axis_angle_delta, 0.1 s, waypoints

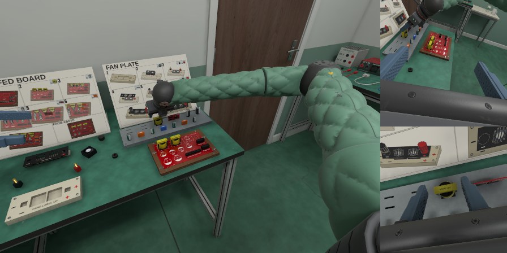R 857 -227 80, 64 -1 -77, -1 -100 0, 56. L 635 162 278, 6 -96 -27, -100 -7 5, 110. Base. Camera 141 -38 540, 72 -36 -59, -45 -90 0

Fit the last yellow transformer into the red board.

right position: 0.3 0.1 -0.2; rotation: 0.01 -0.98 -0.17 0.5
left position: -0.1 0.0 0.2; rotation: 0.14 -0.99 0.06 0.1
base: 0.0 0.0 0.0
